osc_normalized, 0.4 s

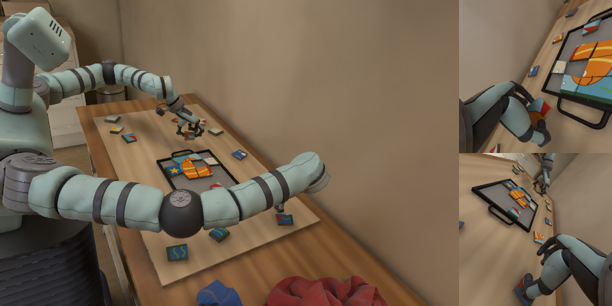R 653 -361 75, 0 0 -100, 26 96 0, 26, tips 14 12 91, 13 66 92, 5 36 62. L 592 65 63, 0 0 -100, -89 45 1, 23, tips 13 -15 91, 14 -63 92, 6 -38 53. Base. Camera 194 -817 627, 46 70 -54, 86 -49 10

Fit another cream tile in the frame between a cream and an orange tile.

[0.004, -0.004, -0.001, 0.000, 0.000, 0.000, 0.36, 0.000, 0.000, 0.000, 0.000, 0.000, 0.000, 0.000, 0.000, 0.000, -0.065, -0.591, 0.000, 0.003, -0.006, 0.353, 0.81, 0.000, 0.000, 0.000, 0.000, 0.000, 0.000, 0.000, 0.000, 0.000, 0.000, 0.000, 0.000]
